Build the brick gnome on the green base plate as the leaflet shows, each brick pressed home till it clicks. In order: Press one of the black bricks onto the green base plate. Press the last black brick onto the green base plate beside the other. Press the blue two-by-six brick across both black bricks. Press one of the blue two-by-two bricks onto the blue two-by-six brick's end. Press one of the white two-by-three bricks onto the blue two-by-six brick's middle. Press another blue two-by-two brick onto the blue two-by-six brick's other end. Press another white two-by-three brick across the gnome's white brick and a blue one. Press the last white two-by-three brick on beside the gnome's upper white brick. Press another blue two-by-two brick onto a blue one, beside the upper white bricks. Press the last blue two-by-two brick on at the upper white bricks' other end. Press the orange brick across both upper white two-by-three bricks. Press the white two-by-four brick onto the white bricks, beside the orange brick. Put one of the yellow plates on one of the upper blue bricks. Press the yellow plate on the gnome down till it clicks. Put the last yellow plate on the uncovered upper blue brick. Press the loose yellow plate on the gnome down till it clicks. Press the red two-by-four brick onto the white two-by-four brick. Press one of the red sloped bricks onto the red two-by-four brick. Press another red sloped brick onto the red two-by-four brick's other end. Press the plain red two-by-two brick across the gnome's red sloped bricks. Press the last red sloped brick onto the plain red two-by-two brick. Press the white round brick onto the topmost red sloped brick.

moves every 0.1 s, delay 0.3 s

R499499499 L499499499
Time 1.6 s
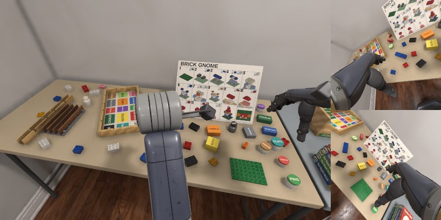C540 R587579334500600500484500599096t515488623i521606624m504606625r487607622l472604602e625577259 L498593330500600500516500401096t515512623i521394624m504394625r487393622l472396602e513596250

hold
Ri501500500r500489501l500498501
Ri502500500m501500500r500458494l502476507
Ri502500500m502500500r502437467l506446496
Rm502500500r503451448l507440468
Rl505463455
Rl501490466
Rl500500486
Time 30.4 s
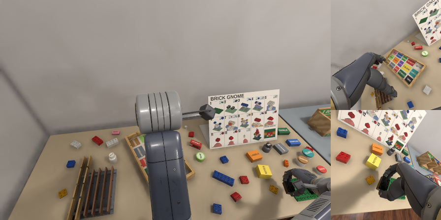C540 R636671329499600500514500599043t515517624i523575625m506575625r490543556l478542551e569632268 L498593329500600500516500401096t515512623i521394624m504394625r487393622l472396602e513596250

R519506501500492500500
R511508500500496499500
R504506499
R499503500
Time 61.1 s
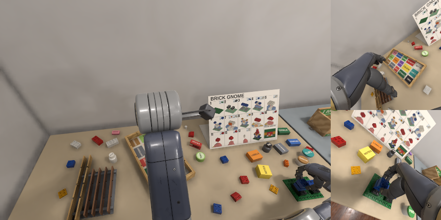C540 R651671334501600499484501599026t515525624i523566625m506566625r490542556l478542551e590620277 L498593329500600500516500401096t515512623i521394624m504394625r487393622l472396602e513596251

R499497500
hold
R499498499500499500500
hold
R500500498
R500501499
R499502499
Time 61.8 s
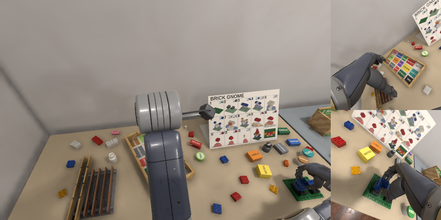C540 R651671334501600499484501599027t515525624i523566625m506566625r490542556l478542551e590620277 L498593329500600500516500401096t515512623i521394624m504394625r487393622l472396602e512596250

hold
hold
hold
R498504498t503528491i499487497m499487495l501499501
R498507498t504538484i498481494m499481492
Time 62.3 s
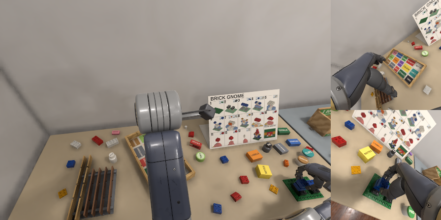C540 R652671334501600499484501599027t515525624i523566625m506566625r490542556l478542551e590620277 L498593330500600500516500401096t515512623i521394624m504394625r487393622l472396602e513596251

R498509498t504539483
R497511497499499501500t504540483i497480494m499481492
R496516497498499501500i497480493l500500499
R495520496t504539483
R495520496498500502500
R495519496
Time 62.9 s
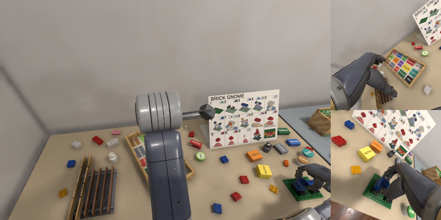C540 R652672335501600500483501599025t515526624i524566625m506566625r490543556l478541552e591620278 L498593330500600500516500401096t515512623i521394624m504394625r487393622l472396602e513596251

hold
hold
R497506497499499501500
R499497499499500500500
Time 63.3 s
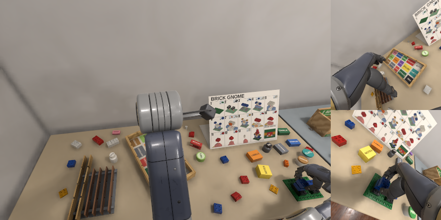C540 R652673335501600499484501599025t515525624i524565625m505565624r490542556l478541551e592619278 L498593330500600500516500401096t515512623i521394624m504394625r487393622l472396602e514596251

R501496500500500500500
R500496499
hold
R498499498
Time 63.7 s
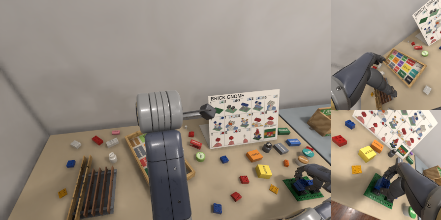C540 R651672334501600499484502599025t514525624i524565625m505565625r490543556l478541551e590620277 L498593330500600500516500401096t515512623i521394624m504394625r487393622l472396602e512596250

R499501499
R499502499
hold
hold
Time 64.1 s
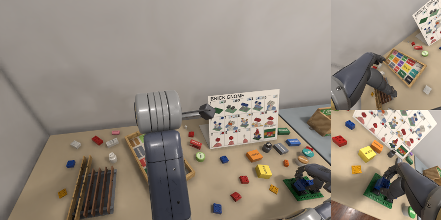C540 R651672334500600499483501599025t514525624i524565625m505565625r490543556l478541551e590620277 L498593329500600500516500401096t515512623i521394624m504394625r487393622l472396602e513596251

hold
R499503499
R499506499
R498508498499500500500
R497510498
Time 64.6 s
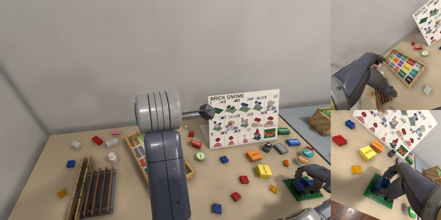C540 R651673334501600499483501599025t514525624i524565625m505565625r490543556l478541551e590620277 L498593329500600500516500401096t515512623i521394624m504394625r487393622l472396602e513596250

R496514497498500501500
R495516496
R495517496498499502500
hold
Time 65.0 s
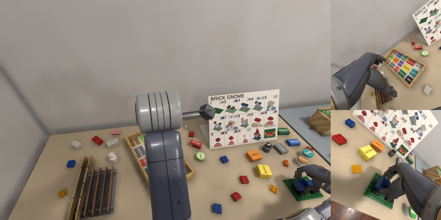C540 R652674334501600499483501599025t514525624i524565625m505565625r490543556l478541551e591620278 L498593330500600500516500401096t515512623i521394624m504394625r487393622l472396602e513596251

hold
R498508497499500501500t504531489i498485495m500486494
R499501499500500500500t501511498i499495499m500495499
R500500499t500499500i500501500m500501500
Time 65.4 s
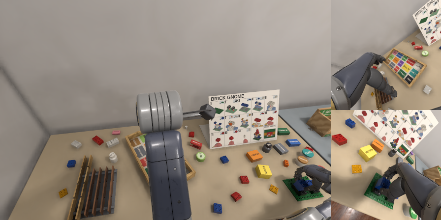C540 R652674335501600499483501599025t514525624i524565625m505565624r490543556l478541551e592619278 L498593330500600500516500401096t515512623i521394624m504394625r487393622l472396602e514596251

R499500499t500498500i500502500m500502500
Rt500498499i500503500m500503500
R499497499t500497500i500504500m500504500
R499488499t500490499i500512500m500512500r500500503l500499504
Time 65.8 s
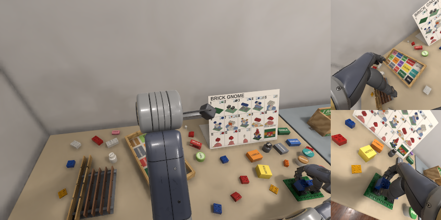C540 R652673334501600499483501599029t515523624i524566625m505566625r490543556l478541551e590620277 L498593330500600500516500401096t515512623i521394624m504394625r487393622l472396602e513596250

R498479499t500485500i500518500m500518501r500499504l500499503
R492478501i500514500m501514501r500498507l501498505
R484483503t500494500r500499504l500500503
R471488507500498500500r500501503l500500503
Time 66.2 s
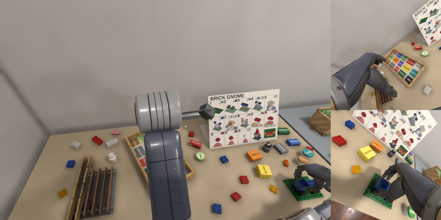C540 R651671334501600499483501599045t514516624i524576625m505575625r490542558l478541553e590620277 L498593329500600500516500401096t515512623i521394624m504394625r487393622l472396602e512596250

R459492510500497500500r500500502l500500502
R451495512500496500500r500499503
R448498513500496500500t501500501l501500501
R447500513500496501500l501500501
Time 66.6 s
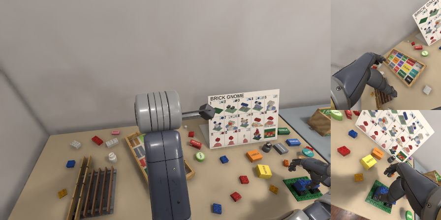C540 R642664337501600499481501598064t514507624i524586625m506586626r490541563l478540557e585623277 L498593329500600500516500401096t515512623i521394624m504394625r487393622l472396602e512596250

R448501513501496501500
R449501513501496501500l500499501
R448501514500495500500
R448500514500495500500
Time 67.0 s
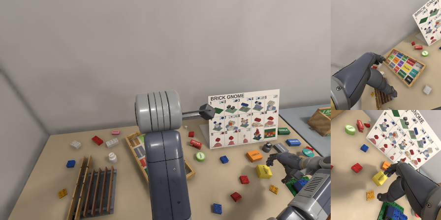C540 R620664342501600499476501597064t515507625i524586625m506586626r490540566l479540558e572629273 L498593329500600500516500401096t515512623i521394624m504394625r487393622l472396602e513596250

R448501513500495501500
R449501513500495501500
R448501513501495500500
R448501513501495500500
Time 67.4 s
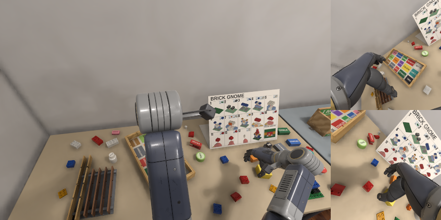C540 R598664349501600499469501595064t515507625i524586625m506586626r490540566l478539559e563633268 L498593329500600500516500401096t515512623i521394624m504394625r487393622l472396602e513596250

R448501513500494501500
R448501513500494501500
R448500513501495500500
R448500513501495500500
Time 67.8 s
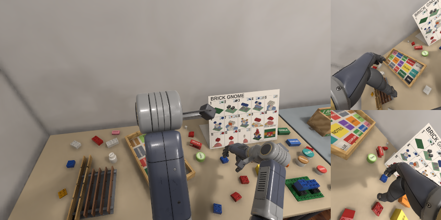C540 R575665355501600499462501592064t515507625i524586625m506586626r490540566l478539559e558634265 L498593329500600500516500401096t515512623i521394624m504394625r487393622l472396602e513596250

R449501513500495500500
R449501513500495500500
R448500513501495500500
R448500513501495501500
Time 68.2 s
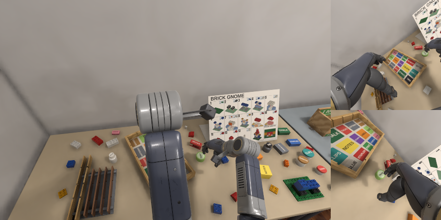C540 R552666361501600500454501589064t515507625i524586625m506586626r490540566l478539559e556634265 L498593329500600500516500401096t515512623i521394624m504394625r487393622l472396602e513596250

R448500513500495501500
R448500513500495500500
R448501513501495500500
R449501514501495501500
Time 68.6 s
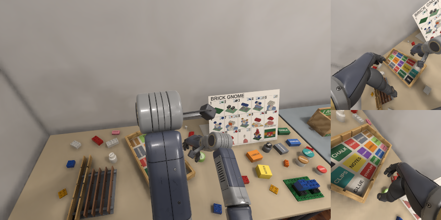C540 R530666367500600500448500585064t515507625i524586625m506586626r490540566l478539559e554633270 L498593329500600500516500401096t515512623i521394624m504394625r487393622l472396602e513596250

R448500513501496501500
R448500513501496500500
R449501513500496500500
R452500512500497500500
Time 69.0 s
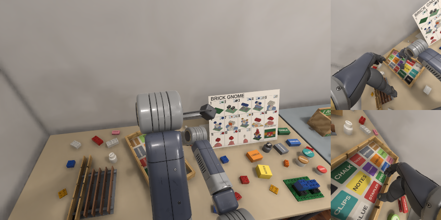C540 R507667373500600500441500581064t515507625i524586625m506586626r490540566l478539559e551630280 L498593329500600500516500401096t515512623i521394624m504394625r487393622l472396602e513596250

R457500510501497501500
R466500508
R477499505501499500500
R488499502
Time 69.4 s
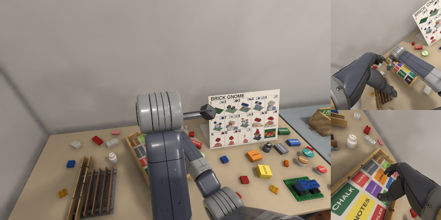C540 R486667378500600499437501578064t515507625i524586625m506586626r490540566l478539559e543623291 L498593329500600500516500401096t515512623i521394624m504394625r487393622l472396602e513596250

hold
hold
hold
hold
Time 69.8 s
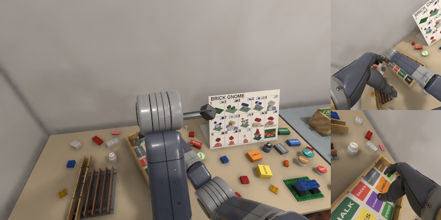C540 R477668380500600500436500577064t515507625i524586625m506586626r490540566l478539559e537619296 L498593329500600500516500401096t515512623i521394624m504394625r487393622l472396602e513596250

B501501501
B508505509
B519514524
B531524539
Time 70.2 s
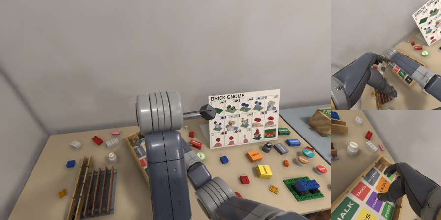C540 R477668380500600500436500577064t515507625i524586625m506586626r490540566l478539559e537619296 L498593329500600500516500401096t515512623i521394624m504394625r487393622l472396602e513596250

B539530548
B540531549
B536527544
B526520532
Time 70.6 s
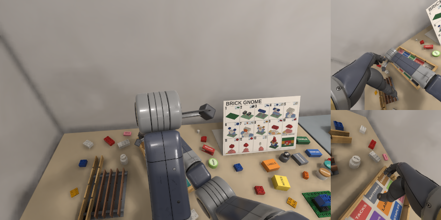C540 R476667381499600501436499577064t515507625i524586625m506586626r490540566l478539559e538619295 L497593330499600500516501401096t515512623i521394624m504394625r487393622l472396602e513596250

B513510517
B507504509
B514506516
B527512530
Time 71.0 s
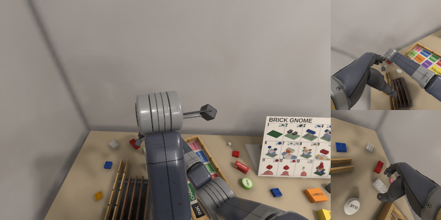C541 R479668379501600500436501577064t515507625i524586625m506586626r490540566l478539559e541619293 L499593328501600499516499401096t515512623i521394624m504394625r487393622l472396602e516595247

B538518542
B543521547
B542521546
B535518538
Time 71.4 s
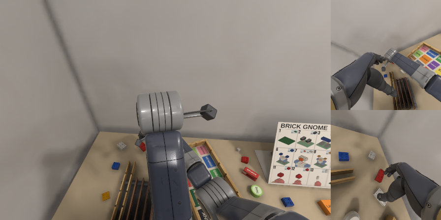C540 R476667382499600501436498577064t515507625i524586625m506586626r490540566l478539559e537619297 L498592330499600501516501401096t515512623i521394624m504394625r487393622l472396602e512596251

B524512526
R504495493 B510505512
hold
hold
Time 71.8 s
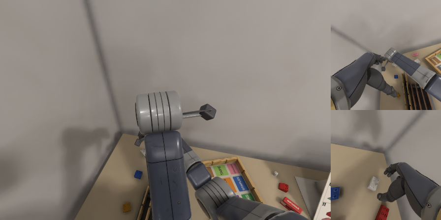C541 R478668379501600500436500577064t515507625i524586625m506586626r490540566l478539559e541618292 L499593328500600499516499401096t515512623i521394624m504394625r487393622l472396602e516595246

hold
hold
hold
hold
